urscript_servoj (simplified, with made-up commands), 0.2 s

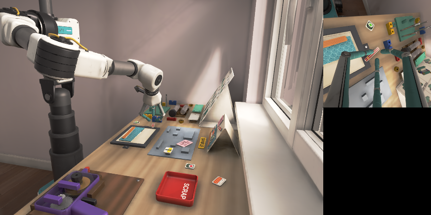R joints 77 25 -97 109 93 -50 26, 434 160 50, -24 56 -80, 67 69 28, 26, tips 0 -20 200, 17 10 200, -17 9 199. Torso joints 333. Base. Camera 871 -794 395, -36 89 -27, 93 38 -1
servoj([1.3445, 0.4425, -1.6963, 1.8986, 1.6238, -0.8694, 0.4537])
rq_move(217)
set_thumb([0.000, -0.020, 0.200])
set_index([0.017, 0.010, 0.200])
set_middle([-0.017, 0.009, 0.199])
set_torso([0.333])
set_base([0.000, 0.000, 0.0000])

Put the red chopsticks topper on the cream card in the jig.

servoj([1.3271, 0.4191, -1.7070, 1.8729, 1.6100, -0.8634, 0.4550])
